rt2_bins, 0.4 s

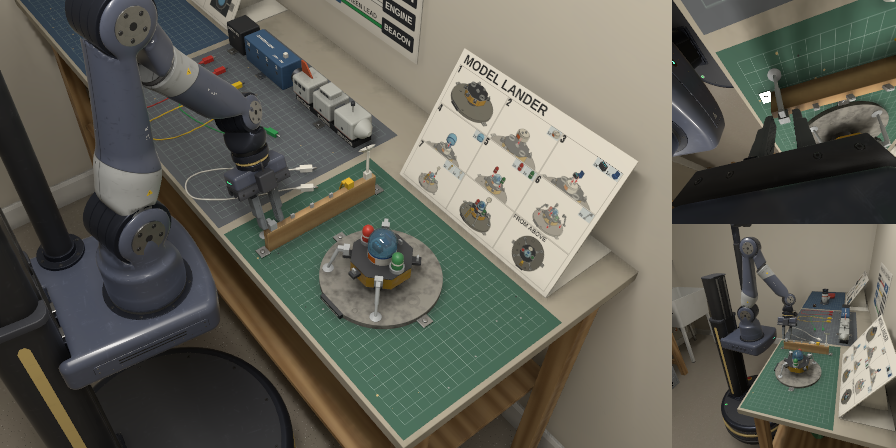R 315 2 78, 5 -34 -94, 99 14 0, 26. Base. Camera -35 -890 1096, 33 59 -74, 87 -49 -1

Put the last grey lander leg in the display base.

0 128 127 126 128 128 128 194 128 128 128
